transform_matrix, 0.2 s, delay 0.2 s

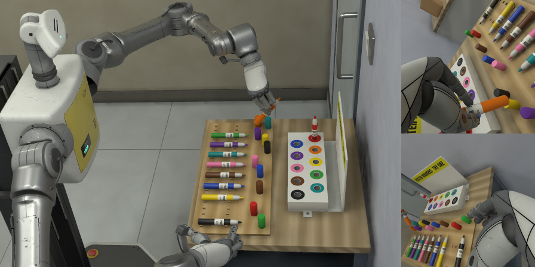R 521 -346 177, -27 91 -32, 93 16 -34, 104, tips 9 -10 133, 25 112 135, 6 113 135, -11 113 131. L 648 182 147, 38 7 -92, -9 100 3, 5, tips 16 -36 135, 17 -67 136, 7 -47 77, -10 -43 69. Base. Camera 708 -1314 1269, -14 77 -63, 99 10 -10
right matrix: 0.260 0.926 -0.274 0.521 0.389 0.159 0.907 -0.346 0.884 -0.342 -0.319 0.177; gripper: 0.104; thumb: 0.009 -0.010 0.133; index: 0.025 0.112 0.135; middle: 0.006 0.113 0.135; ring: -0.011 0.113 0.131
left matrix: -0.921 -0.091 0.379 0.648 -0.071 0.995 0.066 0.182 -0.383 0.034 -0.923 0.147; gripper: 0.005; thumb: 0.016 -0.036 0.135; index: 0.017 -0.067 0.136; middle: 0.007 -0.047 0.077; ring: -0.010 -0.043 0.069
base: 0.000 0.000 0.000

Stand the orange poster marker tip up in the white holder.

right middle: 0.007 0.113 0.135
left matrix: -0.754 -0.131 0.643 0.703 -0.091 0.991 0.095 0.147 -0.650 0.014 -0.760 0.147; gripper: 0.001; thumb: 0.016 -0.039 0.134; index: 0.017 -0.064 0.136; middle: 0.007 -0.047 0.078
